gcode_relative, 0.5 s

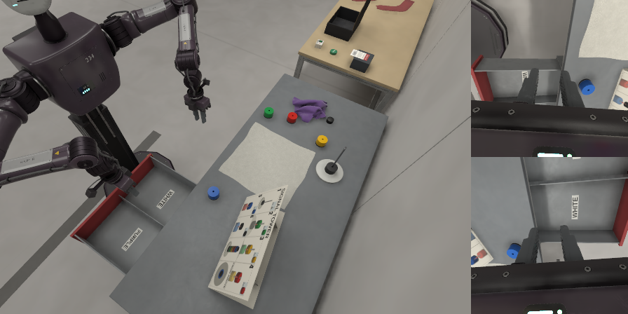R 473 -219 1034, 15 10 -98, -99 0 -15, 30. L 473 216 1033, 15 -11 -98, 99 0 15, 30. Base. Camera 1007 -362 1937, -27 46 -85, 84 54 3

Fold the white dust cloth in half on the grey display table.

T1 G91 G1 X-1.1 Y-2.1 Z0.0 A0.1 B-0.1 C0.0 S29.9
T2 G91 G1 X-1.1 Y-2.0 Z0.9 A0.1 B-0.1 C0.0 S30.0
M100 (base) 16.2 17.2 0.0
